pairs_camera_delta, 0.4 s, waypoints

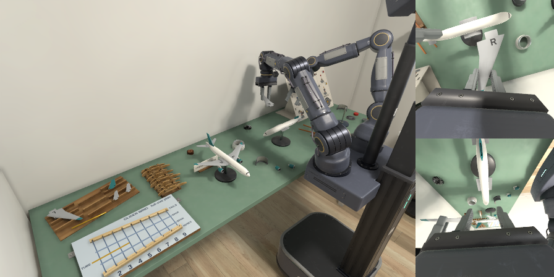R 463 -206 1446, -47 87 12, 60 42 -68, 55. L 331 -234 1511, 3 93 37, -96 13 -24, 28. Base. Camera 848, -1 -85 -53

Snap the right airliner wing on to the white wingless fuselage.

R: position x=+0 y=+0 z=+0 | L: position x=+0 y=+0 z=+0 grip=-6 | base forward=+0 left=-8 turn_left=+0.0
